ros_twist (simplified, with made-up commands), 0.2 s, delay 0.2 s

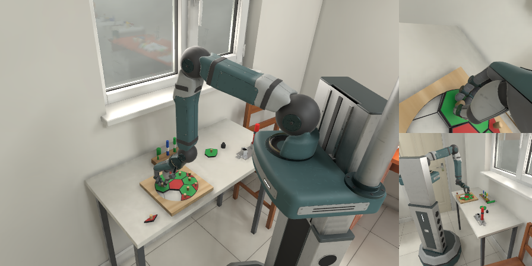R 436 -290 42, 2 -1 -100, 77 -64 2, 5, tips 15 36 124, 24 56 125, 6 56 125. Base. Camera 418 620 859, -13 -84 -52, -99 12 4

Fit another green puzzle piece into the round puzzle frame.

twist: {linear: {x: 0.002, y: -0.002, z: -0.003}, angular: {x: 0.00, y: 0.00, z: 0.00}}
gripper: {position: 0.000}
thumb: {thumb_x: -0.001, thumb_y: 0.006, thumb_z: -0.001}
index: {index_x: 0.000, index_y: 0.000, index_z: 0.000}
middle: {middle_x: 0.000, middle_y: 0.000, middle_z: 0.000}
cmd_vel: {linear: {x: 0.000, y: 0.000}, angular: {z: 0.00}}
